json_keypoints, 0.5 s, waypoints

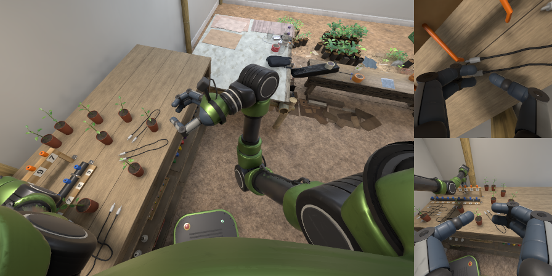R 385 50 1273, 25 92 -31, 97 -26 0, 27, tips 0 -23 129, 12 22 131, -12 22 131. L 327 803 913, -19 -19 -96, -37 92 -11, 19, tips 0 19 130, 12 -18 131, -12 -18 131. Base. Camera 100 -6 1608, 50 -7 -86, -13 -99 0
{"right": {"points": [356.0, -60.5, 1309.6, 362.6, 55.8, 1272.5, 408.3, 43.7, 1272.6], "thumb": [0.0, -22.9, 129.2], "index": [11.5, 21.5, 130.8], "middle": [-11.5, 21.5, 130.8]}, "left": {"points": [349.9, 826.4, 1028.1, 319.7, 821.5, 910.4, 334.2, 785.4, 914.7], "thumb": [0.0, 18.7, 129.7], "index": [11.5, -17.6, 130.7], "middle": [-11.5, -17.6, 130.7]}, "base": [0.0, 0.0, 0.000]}

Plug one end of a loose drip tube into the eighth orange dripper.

{"right": {"points": [356.8, -62.2, 1309.0, 363.2, 54.3, 1272.0, 409.2, 42.0, 1272.1], "thumb": [0.0, -22.7, 129.6], "index": [11.5, 21.8, 131.0], "middle": [-11.5, 21.8, 131.0]}, "left": {"points": [351.3, 824.3, 1024.0, 321.2, 820.3, 906.2, 335.9, 783.5, 910.4], "thumb": [0.0, 19.1, 130.0], "index": [11.5, -17.9, 130.8], "middle": [-11.5, -17.9, 130.8]}}
